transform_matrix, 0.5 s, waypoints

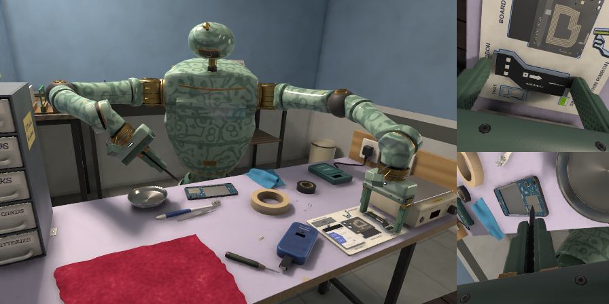R 525 -150 97, -5 71 -70, 5 -70 -71, 5. L 676 447 23, 1 0 -100, -92 -38 -1, 89. Base. Camera 1277 -30 419, -94 9 -34, 8 100 5
right matrix: 0.997 0.053 -0.050 0.525 0.073 -0.699 0.712 -0.150 0.003 -0.714 -0.701 0.097; gripper: 0.005
left matrix: 0.383 -0.924 0.008 0.676 -0.924 -0.383 0.000 0.447 0.003 -0.007 -1.000 0.023; gripper: 0.089
base: 0.000 0.000 0.000

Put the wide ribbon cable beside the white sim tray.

right matrix: 0.997 0.053 -0.050 0.525 0.073 -0.699 0.712 -0.150 0.002 -0.714 -0.700 0.097; gripper: 0.000
left matrix: 0.383 -0.924 0.007 0.676 -0.924 -0.383 0.000 0.448 0.003 -0.007 -1.000 0.015; gripper: 0.088
